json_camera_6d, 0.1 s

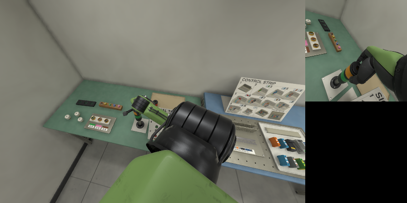R -110 55 689, 0 59 81, -37 -75 54, 32, tips 15 14 125, 14 77 125, 6 45 69, -10 42 62. Base. Head -52 54. Camera 852, 0 -59 -81
{"arm": {"position": [-0.110, 0.055, 0.689], "rotation": [-0.927, 0.302, -0.222, -0.375, -0.751, 0.544], "gripper": 0.032, "thumb": [0.015, 0.014, 0.125], "index": [0.014, 0.077, 0.125], "middle": [0.006, 0.045, 0.069], "ring": [-0.010, 0.042, 0.062]}, "base": [0.000, 0.000, 0.000], "head": [-0.909, 0.942]}

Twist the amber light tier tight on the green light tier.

{"arm": {"position": [-0.110, 0.055, 0.689], "rotation": [-0.927, 0.302, -0.221, -0.374, -0.750, 0.546], "gripper": 0.033, "thumb": [0.005, 0.014, 0.125], "index": [0.024, 0.078, 0.125], "middle": [0.006, 0.045, 0.069], "ring": [-0.010, 0.042, 0.062]}, "base": [0.000, 0.000, 0.000], "head": [-0.906, 0.942]}
